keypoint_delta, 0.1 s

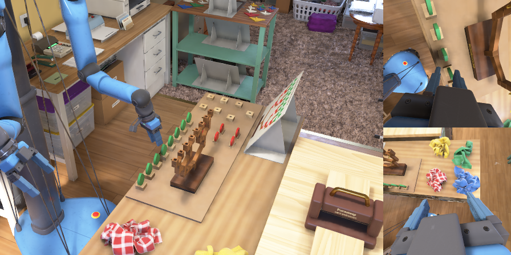R -427 860 900, 62 78 -9, -14 0 -99, 94. L -121 1077 1386, 25 97 3, 62 -14 -77, 32. Base. Camera 1204, 2 59 81, 100 -3 0

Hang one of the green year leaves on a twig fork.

L509504490488506505477503494 B500500500
